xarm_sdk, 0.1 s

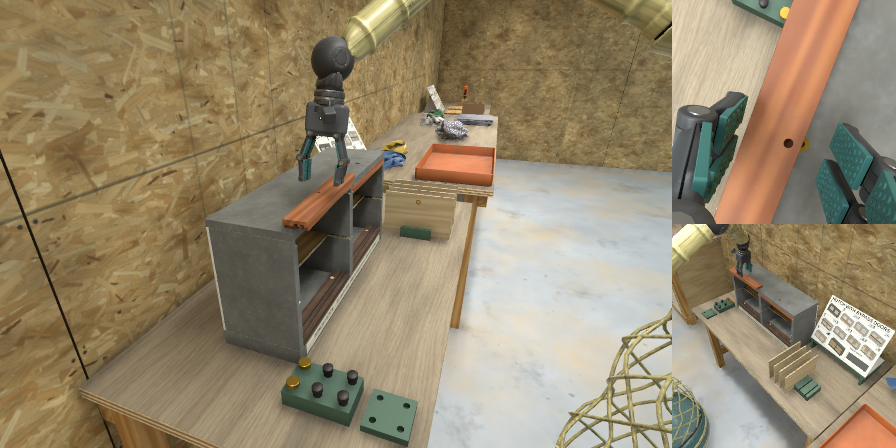R 861 -115 388, 9 18 -98, 99 -9 7, 64. Base. Camera 700 654 632, 15 -90 -42, -99 -16 -1
arm.set_servo_cartesian([861.1, -114.6, 387.6, 175.7, -10.7, 85.4])
arm.set_gripper_position(484)
base.move(0.0, 0.0, 0.0)

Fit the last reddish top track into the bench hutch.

arm.set_servo_cartesian([863.5, -111.2, 396.7, 170.1, -18.1, 90.3])
base.move(0.2, 0.0, 0.0)
